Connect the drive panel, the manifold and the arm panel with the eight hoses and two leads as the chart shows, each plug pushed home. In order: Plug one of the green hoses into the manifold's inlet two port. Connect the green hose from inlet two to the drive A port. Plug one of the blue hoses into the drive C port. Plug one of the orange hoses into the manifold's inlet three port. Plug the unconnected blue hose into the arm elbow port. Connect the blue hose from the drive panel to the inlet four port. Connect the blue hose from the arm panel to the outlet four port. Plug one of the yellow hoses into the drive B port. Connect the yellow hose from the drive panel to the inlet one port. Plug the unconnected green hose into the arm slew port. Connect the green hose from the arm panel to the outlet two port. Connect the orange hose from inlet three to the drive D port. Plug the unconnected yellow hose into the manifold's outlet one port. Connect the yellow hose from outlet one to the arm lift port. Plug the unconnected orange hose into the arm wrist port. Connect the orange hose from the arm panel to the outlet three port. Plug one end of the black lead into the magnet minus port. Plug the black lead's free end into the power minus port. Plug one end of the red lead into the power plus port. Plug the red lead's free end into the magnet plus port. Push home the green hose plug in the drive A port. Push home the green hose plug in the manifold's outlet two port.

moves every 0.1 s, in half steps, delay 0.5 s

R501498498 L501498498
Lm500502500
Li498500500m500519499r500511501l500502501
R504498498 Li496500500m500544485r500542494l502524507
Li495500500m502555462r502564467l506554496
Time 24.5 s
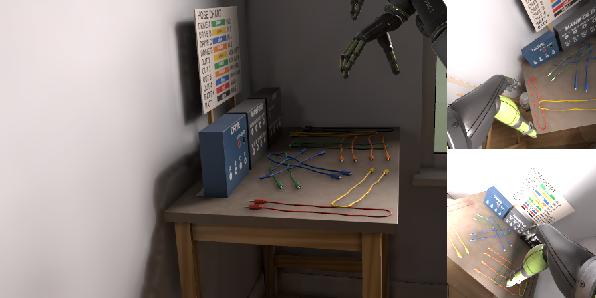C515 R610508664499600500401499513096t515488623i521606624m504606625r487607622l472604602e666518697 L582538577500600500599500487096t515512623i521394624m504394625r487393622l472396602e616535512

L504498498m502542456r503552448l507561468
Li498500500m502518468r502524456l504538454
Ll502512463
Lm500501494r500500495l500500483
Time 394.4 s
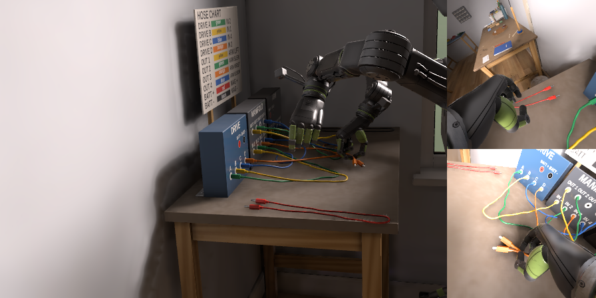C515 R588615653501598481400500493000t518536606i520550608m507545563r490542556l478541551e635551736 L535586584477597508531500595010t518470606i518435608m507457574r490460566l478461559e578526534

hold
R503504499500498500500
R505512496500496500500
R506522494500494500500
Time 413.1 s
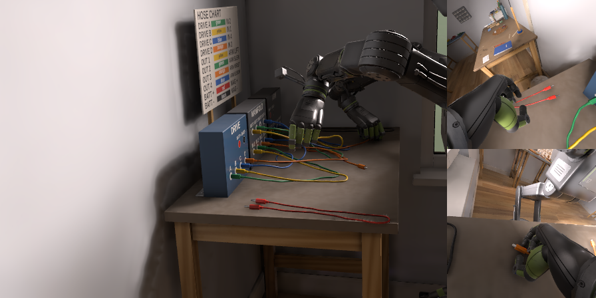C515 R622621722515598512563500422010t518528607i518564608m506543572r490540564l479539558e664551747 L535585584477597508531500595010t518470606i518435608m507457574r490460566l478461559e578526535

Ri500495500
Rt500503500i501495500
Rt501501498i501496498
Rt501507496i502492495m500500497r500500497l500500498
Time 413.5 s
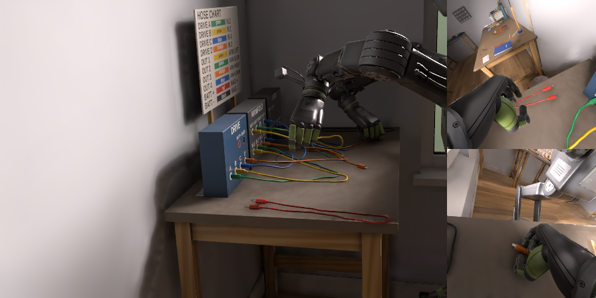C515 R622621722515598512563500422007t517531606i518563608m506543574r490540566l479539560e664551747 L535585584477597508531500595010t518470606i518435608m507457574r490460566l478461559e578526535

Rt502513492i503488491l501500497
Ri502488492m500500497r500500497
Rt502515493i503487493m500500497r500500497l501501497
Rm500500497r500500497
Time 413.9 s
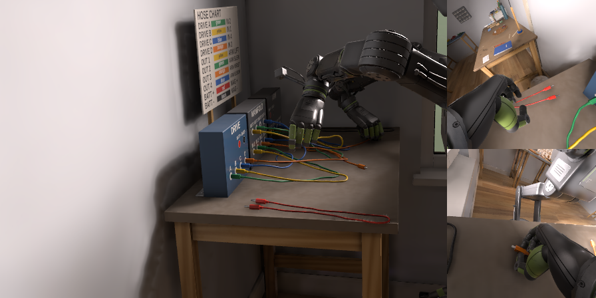C515 R622621722515598512563500422002t517534607i518558609m506543574r490540566l479539560e664551747 L535585584477597508531500595010t518470606i518435608m507457574r490460566l478461559e578526535

Rm500500497l500500498
Ri503486492m500500497r500500497l500500498
hold
R503496499m500500497r500501497l500501498
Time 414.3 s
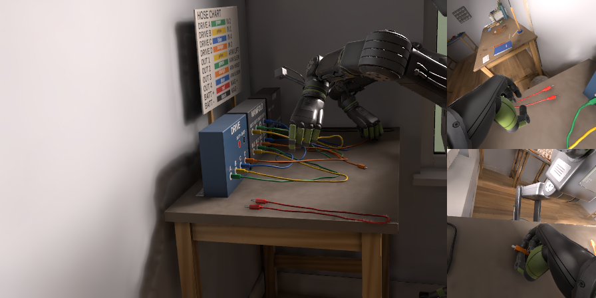C515 R622621722515598512563500422000t518535605i520557607m506543571r490540563l479539557e664551747 L535585584477597508531500595010t518470606i518435608m507457574r490460566l478461559e578526535

R501490498
R500476500500498500500
R497462501500494500500m500501498r500501499l500501498
R488446505502484501500e490474494
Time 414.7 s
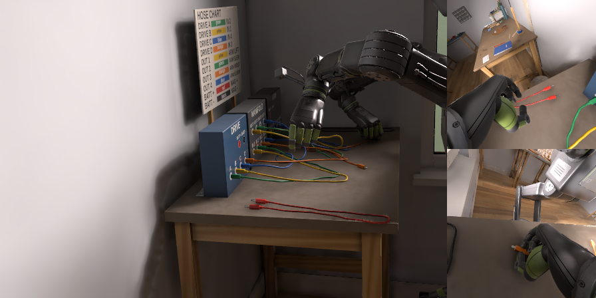C515 R622621722515598512563500422000t518535606i519556607m507543567r490540559l479540554e664551747 L535585584477597508531500595010t518470606i518435608m507457574r490460566l478461559e578526535

R477432512501474503500e474466489
R467432517501464503500t502514492m500501499r499501499
R459446522502456504500
R457466526502450504500
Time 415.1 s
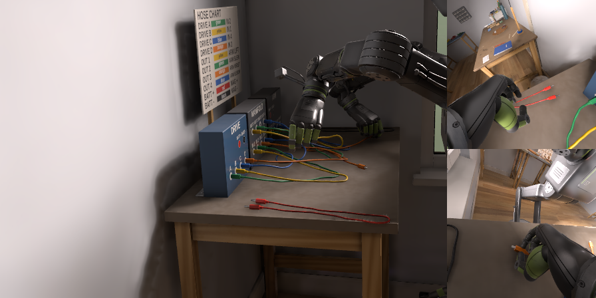C515 R622617722515598512564500423000t518535606i519556607m507543565r490541557l478541552e665551747 L535586584477597508531500595010t518470606i518435608m507457574r490460566l478461559e578526535

R453484528501446505500
R453494528501446505500
R453498528501446505500
R454498531500446504500
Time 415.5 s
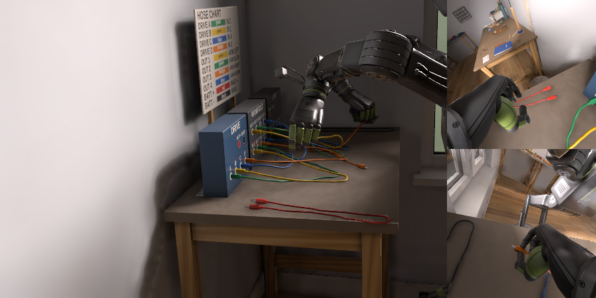C515 R616604725509598515579502439000t518535606i519556607m507545563r490542556l478541551e661545745 L535585584477597508531500595010t518470606i518435608m507457574r490460566l478461559e578526535

R454498531500444504500
R452498530499444506500e481490489
R452498530499444506500
R452496530497444505500
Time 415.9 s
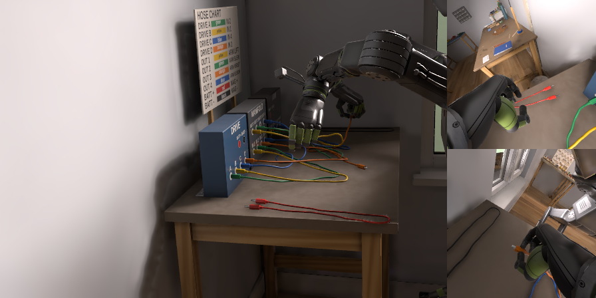C515 R605601732499598518596506474000t518535606i519556607m507545563r490542556l478541551e652542741 L535586584477597508531500595010t518470606i518435608m507457574r490460566l478461559e578526535

R454498531497446505500
R454498531497446505500
R454498531497444505500
R452498530495444504500
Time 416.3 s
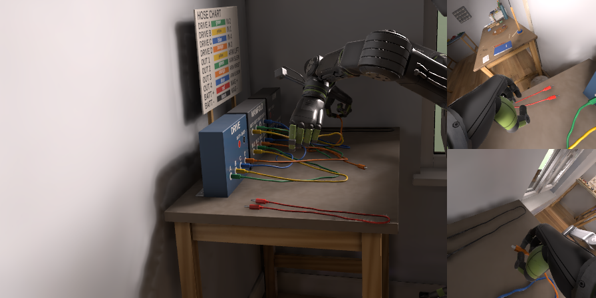C515 R594601739489598514598509515000t518535606i519556607m507545563r490542556l478541551e646541739 L535586584477597508531500595010t518470606i518435608m507457574r490460566l478461559e578526534

R454500531496446502500
R454510531496448502500
R455522529496448502500
R460530525496456502500
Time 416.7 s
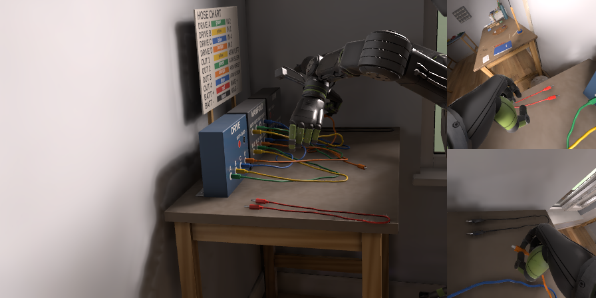C515 R583601745481598505584513553000t518535606i519556607m507545563r490542556l478541551e644540738 L535585584477597508531500595010t518470606i518435608m507457574r490460566l478461559e578526534

R467532520496464502500
R477524515497476501500
R486512508499488502500
R494502503
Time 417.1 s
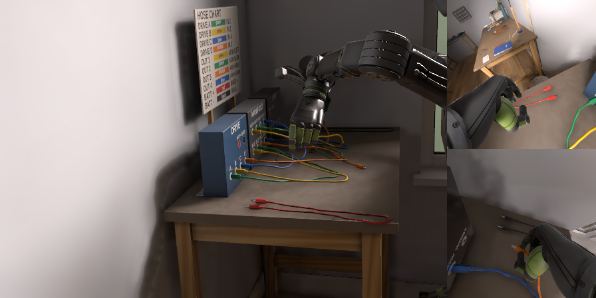C515 R572603752480598494556517581000t518535606i519556608m507545563r490542556l478541551e643542738 L535585584477597508531500595010t518470606i518435608m507457574r490460566l478461559e578526534

hold
hold
hold
hold
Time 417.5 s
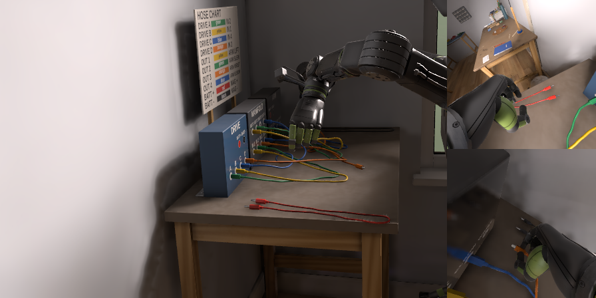C515 R566609755482598487536519592000t518535606i519556607m507545563r490542556l478541551e641545738 L535586584477597508531500595010t518470606i518435608m507457574r490460566l478461559e578526534

R488498505501494503500
R473498510502488504500e484498491
R462498513501486505500
R457498514501488505500
R462498513502492504500
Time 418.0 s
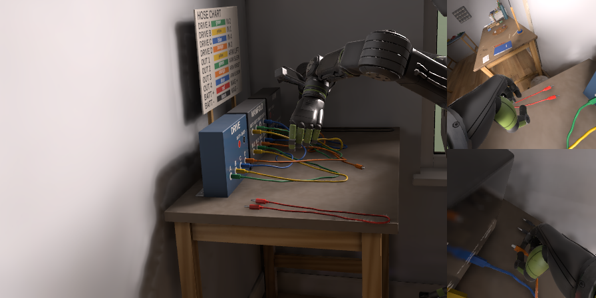C515 R565609756481597487535519592000t519535606i519556608m507545563r490542556l478541551e641546738 L535585584477597508531500595010t518470606i518435608m507457574r490460566l478461559e578526534

R471496510501496503500
R480496507
R486498504
R489498503
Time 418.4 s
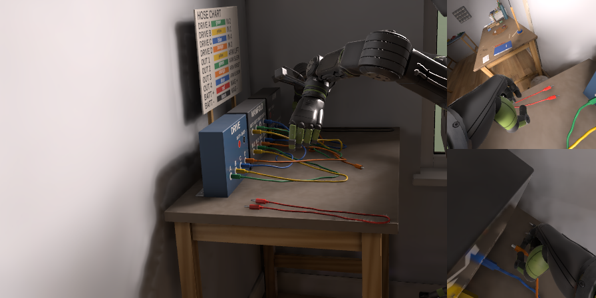C515 R559609758479597486527519594000t519535606i519556608m507545563r490542556l478541551e638546737 L535586584477597508531500595010t518470606i518435608m507457574r490460566l478461559e578526534

R492498502
R495496501
R495496501
hold
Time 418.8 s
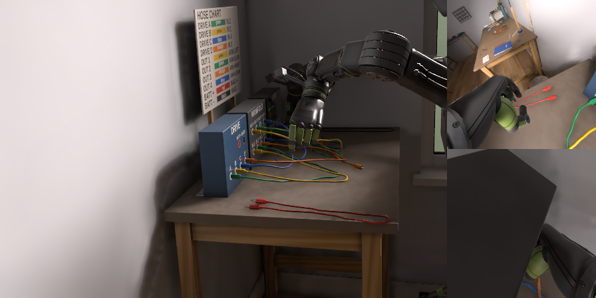C515 R552609760479597486524519595000t519535606i519556608m507545563r490542556l478541551e633548734 L535586584477597508531500595010t518470606i518435608m507457574r490460566l478461559e578526534

hold
hold
R494496499
R491496499
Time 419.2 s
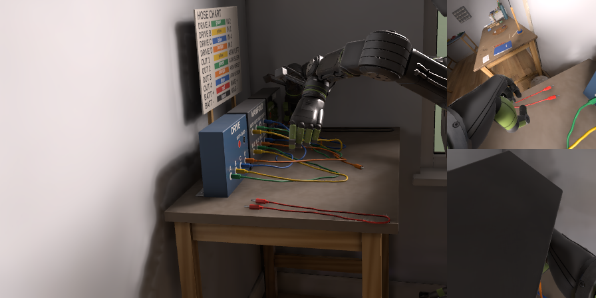C515 R551609761479597486524519595000t518535606i519556608m507545563r490542556l478541551e631548732 L535585584477597508531500595010t518470606i518435608m507457574r490460566l478461559e578526534

R491496499
R491496499
hold
R494496499
hold
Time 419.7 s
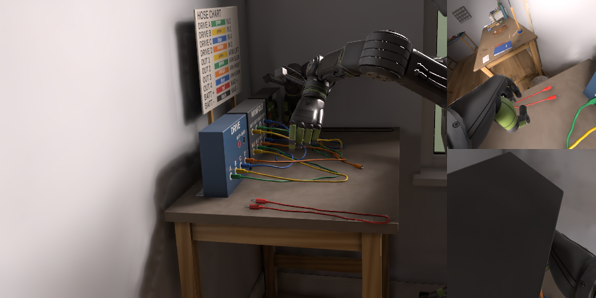C515 R550610761479597486524519595000t518535606i519556608m507545563r490542556l478541551e630549732 L535585584477597508531500595010t518470606i518435608m507457574r490460566l478461559e578526534

hold
hold
R492494498
R489494498
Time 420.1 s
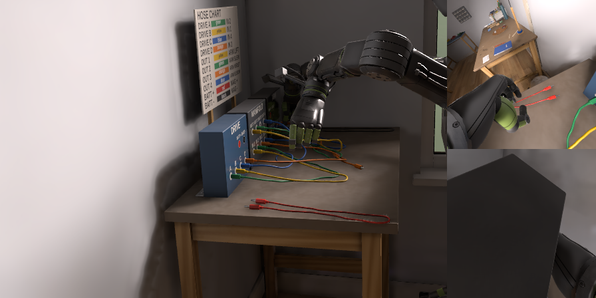C515 R550610761479597486524519595000t517535606i519557608m507545563r490542556l478541551e629549731 L535585584477597508531500595010t518470606i518435608m507457574r490460566l478461559e578526535

hold
hold
R495496497
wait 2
R494496499
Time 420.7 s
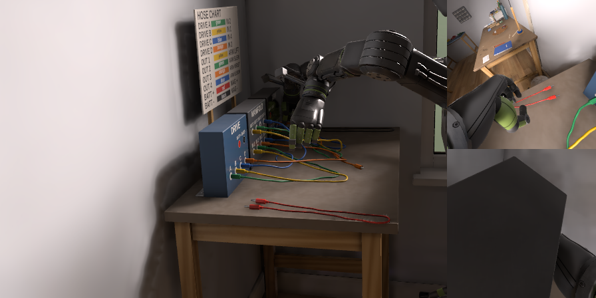C515 R549609762479597486524519595000t517535606i519557608m507545563r490542556l478541551e629549731 L535585584477597508531500595010t518470606i518435608m507457574r490460566l478461559e578526535

R492496498
R491496499
R491496499
R491496499
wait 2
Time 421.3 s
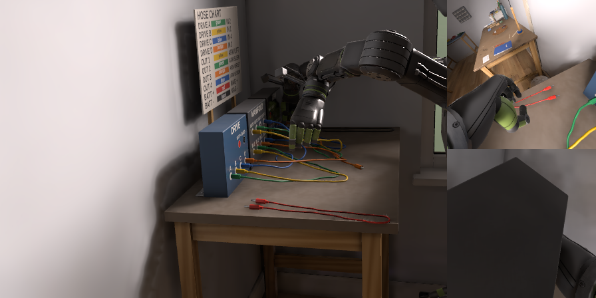C515 R549609762479597486524519595000t517535606i519557608m507545563r490542556l478541551e628549730 L535585584477597508531500595010t518470606i518435608m507457574r490460566l478461559e578526535

R499496497
R506496494
R508498495
hold
hold
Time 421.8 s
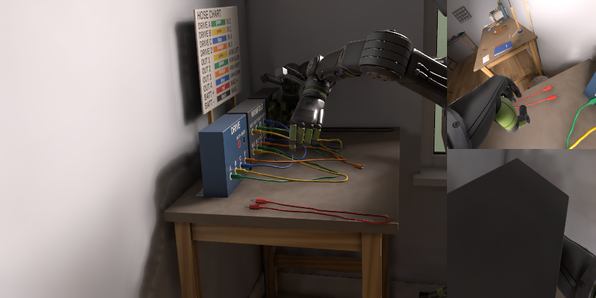C515 R549609762479597486524519595000t516535606i519557608m507545563r490542556l478541551e628549730 L535585584477597508531500595010t518470606i518435608m507457574r490460566l478461559e578526535

R502496497502500501500t501510495i502489493r500501500
R501496498501500503500t500504498i501496498r500501500
R501496498501500503500t500499500i500501500r500499500
R501496498t500496501i500503500r500499500
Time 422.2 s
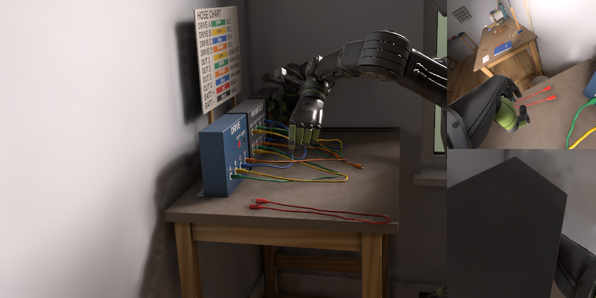C515 R549609761478597486524519595001t518535606i519556608m507545563r490542556l478541551e629549731 L535586584477597508531500595010t518470606i518435608m507457574r490460566l478461559e578526534

R501496498500500500500t500495501i499505499
R503492499499500497500t499494500i499507499m500499505r500499504l500499503
R504486500t499498500i499505500m500499506
R509480501501500498500m500500506r500499507l501498506
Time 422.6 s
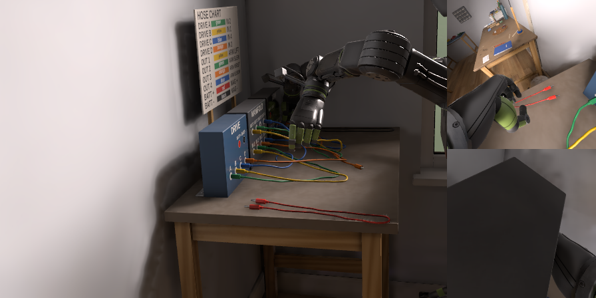C515 R549609761477596486524519595001t518535606i518557608m507545563r490543556l478541551e630549731 L535585584477597508531500595010t518470606i518435608m507457574r490460566l478461559e578526534

R525474494505502499500m500500506l501499503
R543470486512506500500t500501500i500499500m500500505r500500504
R560470477517508503500m500499504r500500502l500500502
R566476474518510501500r500500502
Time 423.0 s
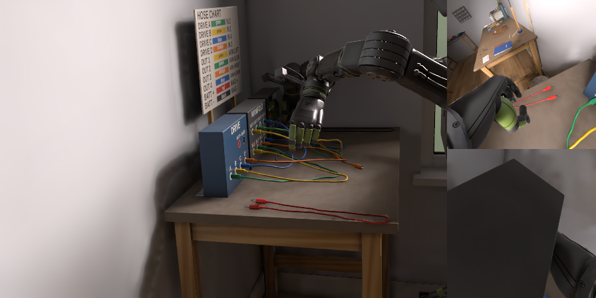C515 R549608761478597486524519595010t518529606i518563607m507544565r490541558l478541552e629548731 L535585584477597508531500595010t518470606i518435608m507457574r490460566l478461559e578526534

R552482479513506501500
R530488488507504500500l500500502
R514494492
Rl501500501
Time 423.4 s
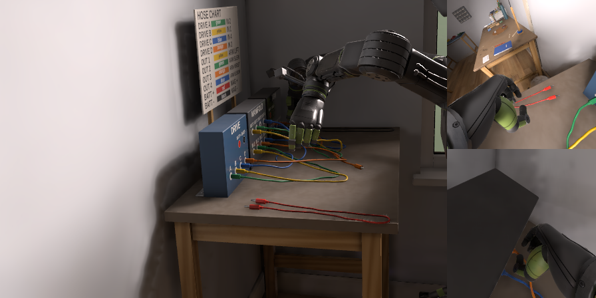C515 R556603760478597493527513595010t517530607i518564608m507544573r490540564l479539556e634545734 L535586584477597508531500595010t518470606i518435608m507457574r490460566l478461559e578526534

hold
hold
hold
R502486489500492500500t500497500i500503500
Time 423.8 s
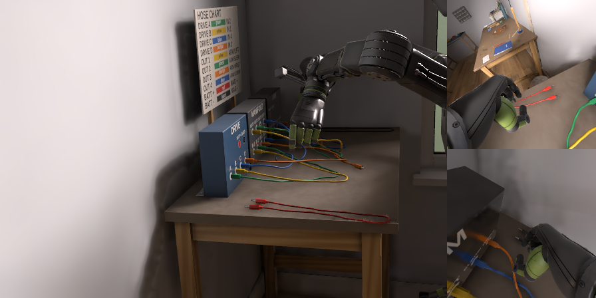C515 R565600756477597502531505595009t517530607i518564608m507543574r490540566l478539559e644541738 L535585584477597508531500595010t518470606i518435608m507457574r490460566l478461559e578526534

R504476477500484500500
R511466458500474500500e526476504
R514462441501462498500e535478507
R516470426501452498500e538488511
R516486419500448500500e537496512
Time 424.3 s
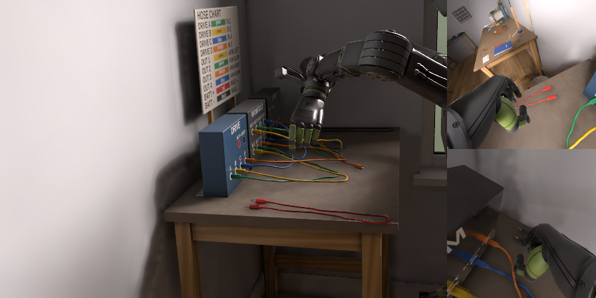C515 R565600756477597502531505595009t517530607i518564608m507543574r490540566l479539559e644541738 L535586584477597508531500595010t518470606i518435608m507457574r490460566l478461559e578526534

R517494417500444500500
R518496415500444500500
R518498415501444498500
R516498414501444498500
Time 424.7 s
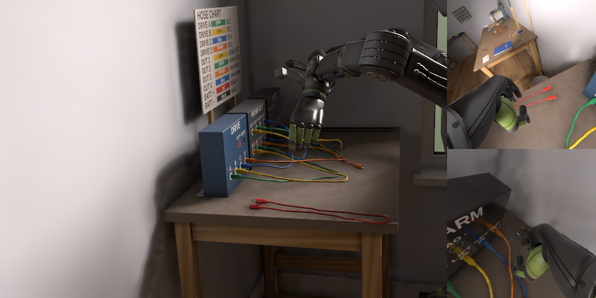C515 R567593746478597498507504600013t517527607i518567608m507543574r490540566l479539559e649537739 L535585584477597508531500595010t518470606i518435608m507457574r490460566l478461559e578526534

R516496414500444500500
R518498415498444499500
R518498415500444500500e511498502
R516498414500444500500e504498500
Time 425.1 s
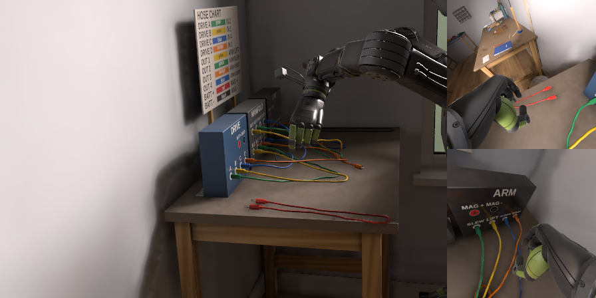C515 R571592727481598490467503594013t517527607i518567608m507543574r490540566l479539559e657537742 L535586584477597508531500595010t518470606i518435608m507457574r490460566l478461559e578526534

R517498412500444500500e500498500
R517498412500444500500e497498501
R517496412499444502500e490496497
R516498414499444502500e484498495
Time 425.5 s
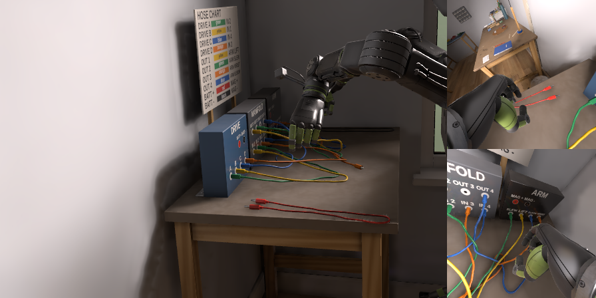C515 R575592709487598484431503572013t517527607i518567608m507543574r490540566l479539559e661538743 L535585584477597508531500595010t518470606i518435608m507457574r490460566l478461559e578526534

R516498414499444502500e479496492
R516500414500444500500e471494490
R516500414500446500500e465494489
R516506419499448502500e461498487
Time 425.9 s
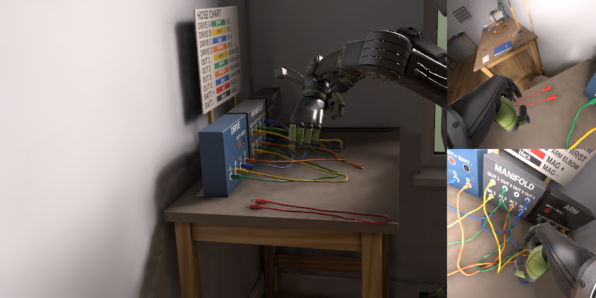C515 R578592690494598481407502537013t517527607i518567608m507543574r490540566l479539559e660537743 L535586584477597508531500595010t518470606i518435608m507457574r490460566l478461559e578526535

R513520431497454501500e460506488
R512536444497464501500e460512488
R509550457499472502500
R510556467500478500500
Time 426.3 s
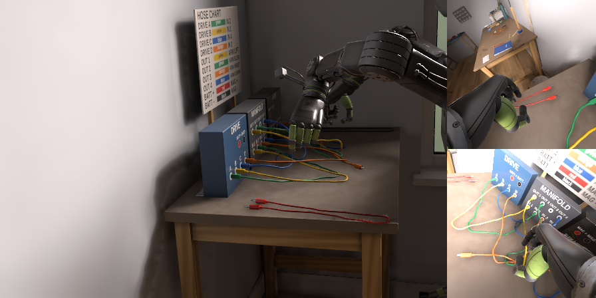C515 R582592671502598481400501495013t517527607i518567608m507543574r490540566l479539559e655536741 L535585584477597508531500595010t518470606i518435608m507457574r490460566l478461559e578526535

R507544476500486500500
R505526484499492502500
R504512493
hold
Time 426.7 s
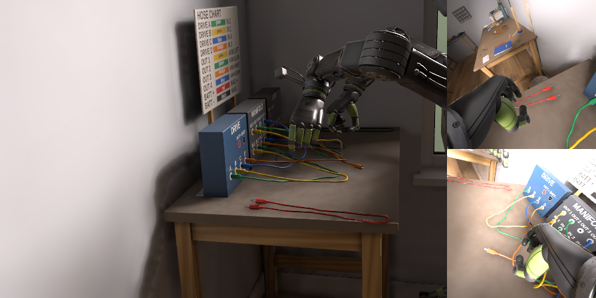C515 R585598657507598482407500464013t517527607i518567608m507543574r490540566l479539559e646536738 L535586584477597508531500595010t518470606i518435608m507457574r490460566l478461559e578526535

R502500501500500500500
hold
hold
hold
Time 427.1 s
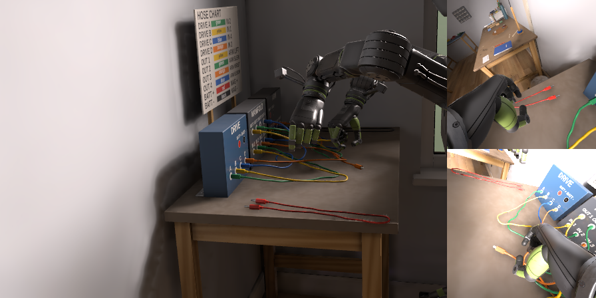C515 R586607652509598483411500455013t517527607i518567608m507543574r490540566l479539559e640541736 L535586584477597508531500595010t518470606i518435608m507457574r490460566l478461559e578526535

hold
hold
R502498501
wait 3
R506508490
R513518478
R521532464
R523538458500502500500
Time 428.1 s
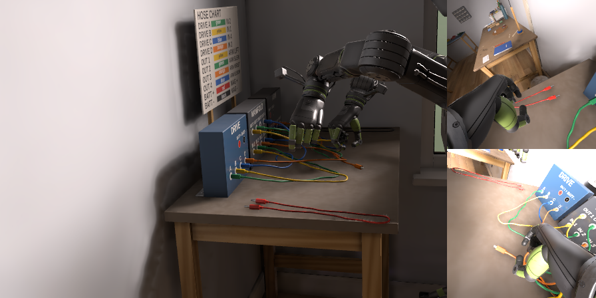C515 R586607652509598483411500455013t517527607i518567608m507543574r490540566l479539559e640541736 L535586584477597508531500595010t518470606i518435608m507457574r490460566l478461559e578526534

R517538468
R509534484
R505526496
R503516499
